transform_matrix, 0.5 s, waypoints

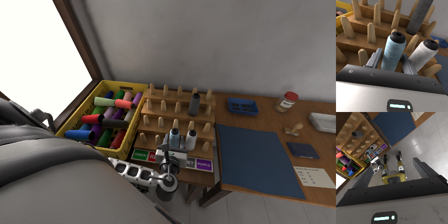R 396 -73 571, 0 0 -100, 0 -100 0, 110. L 364 185 91, 87 41 -28, 42 -91 0, 55. Base. Head 34 48. Camera 105 44 585, 56 37 -74, 56 -83 0
right matrix: 1.000 0.000 0.001 0.396 0.000 -1.000 0.001 -0.073 0.001 -0.001 -1.000 0.571; gripper: 0.110
left matrix: 0.251 0.422 0.871 0.364 0.114 -0.907 0.406 0.185 0.961 -0.003 -0.275 0.091; gripper: 0.055
base: 0.000 0.000 0.000
head: 0.593 0.837

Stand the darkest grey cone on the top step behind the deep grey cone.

left matrix: 0.253 0.421 0.871 0.364 0.114 -0.907 0.405 0.188 0.961 -0.003 -0.278 0.138
head: 0.592 0.836
